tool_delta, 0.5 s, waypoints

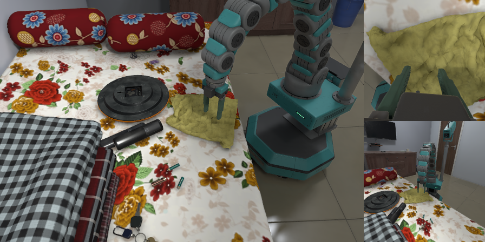R 107 704 758, 0 100 1, -74 0 67, 49. Camera 771, -1 70 71, 100 1 0

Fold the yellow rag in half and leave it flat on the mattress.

R464467486500500540485
